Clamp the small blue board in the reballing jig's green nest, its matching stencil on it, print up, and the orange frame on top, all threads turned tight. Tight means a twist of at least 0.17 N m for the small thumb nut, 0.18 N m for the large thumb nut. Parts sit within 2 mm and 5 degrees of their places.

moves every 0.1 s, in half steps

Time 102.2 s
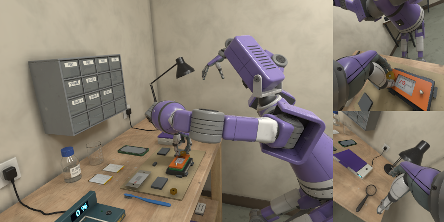C514 R576538595500600500404500530096t515488623i521606624m504606625r487607622e663523574 L514600469500600500413500451024t515473625i524434626m507434626r490460566e529546400

Lt503473490i498511496m499511495r500500497
L502500500500508500500t504466485i498516494m499515493
L502500500500546500500r500500497
L502500502500586500500t503467485i497518494m499516493r500500497
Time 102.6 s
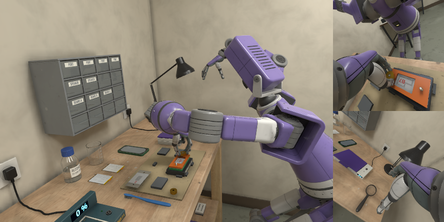C514 R575538595500600500404500530096t515488623i521606624m504606625r487607622e663523573 L513600469500600500407500463020t517470624i524434625m506435624r490460563e527547403

L502500502500608500500t502467486e478502586
L504498498500610500500t497468486m501514494r500500497
L502498496498612500500t493468486i498520493m501512495e495484571
L500498494498606500500t489468486r500499497e502474556
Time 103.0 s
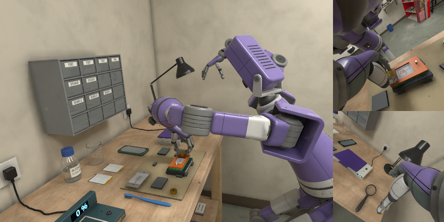C514 R575538595500600500404500530096t515488623i521606624m504606625r487607622e663523574 L514600469500600500409500541017t526468623i522434625m505437624r490460559e524547419

L500498500500566500500
L500498504500526500500t486471487i499516495m501515493r500499498
Lt485473487m501516493r500499499
Lt484474487i499513496m501517492
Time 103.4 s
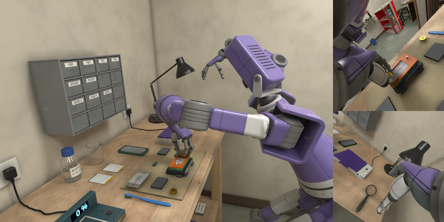C514 R575538594500600500404500530096t515488623i521606624m504606625r487607622e663523573 L513600468500600500424500565013t526465623i523438624m504436625r490458557e525545422

Lt495473487m501515493r499499499
L502498506500496500500t493482492i499508497m501510495r500500502
L502498506500488500500t493500500i500498500m502500499r500501505
L502500506502474500500t490515503i501491501m501493500r500503507
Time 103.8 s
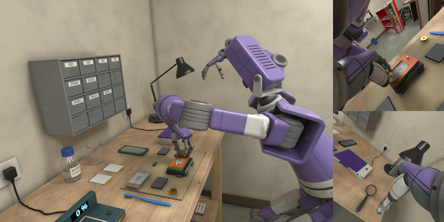C514 R575538595500600500404500530096t515488623i521606624m504606625r487607622e663523574 L513600468500600499422501562012t528463622i523437624m505435625r490458558e524545422

L502500506502460500500t490517503i501490501m501492501r500502507e501498486
L502500504500436500500t488516502i500492501m501493501r500501505
L502498502500412502500t492507500i500497500m501497500e505500452
L500500498500402500500t496501500
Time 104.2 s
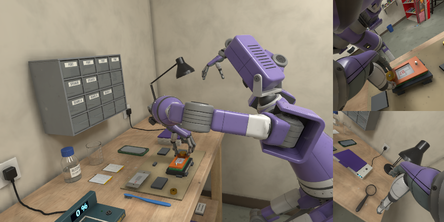C514 R576538595500600500404500530096t515488623i521606624m504606625r487607622e663523574 L514600469500600500403500522039t516481625i524427625m506426625r490460566e525545416

L500498498500400500500t499498500i500501500m500501500e517496425
L500500500500400500500t501498500
L500500500502408500500e522510418
L498500500502442500500
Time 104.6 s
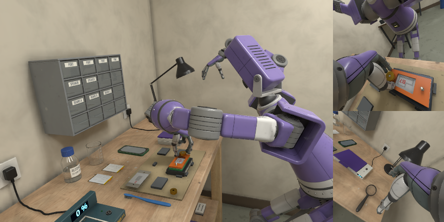C514 R576538595500600500404500530096t515488623i521606624m504606625r487607622e663523574 L514600469500600499409500459037t515479625i524428625m506427625r490460566e529546400

hold
hold
hold
Lt500494500i500506500m500506500
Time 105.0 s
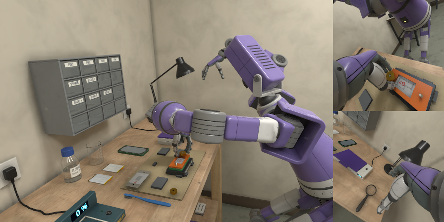C514 R575538595500600500404500530096t515488623i521606624m504606625r487607622e663523574 L514600469500600500417500444036t515479624i524428625m506427625r490460566e529546398

Lt500489500i500511500m500511500
Lt500496500i500504500m500503500
Lt501491498i499504499m500503499r500499499
L500500500t502478492i498510496m499508495r500500497
